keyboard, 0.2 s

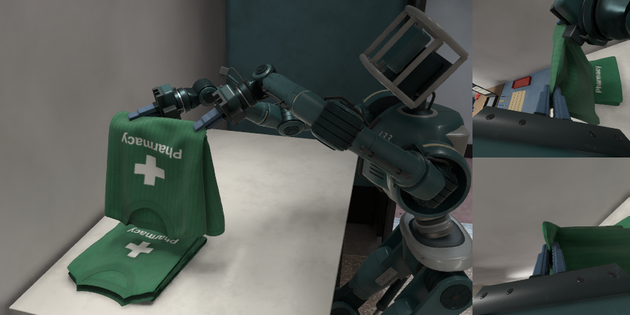R -276 440 1226, -91 25 -34, 13 93 33, 7. L -95 436 1149, -82 53 -22, 29 70 65, 8. Base. Camera 1658, 0 41 91, 100 1 0

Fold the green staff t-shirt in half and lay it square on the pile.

R> x2 L> x1 B 3 3 0.0
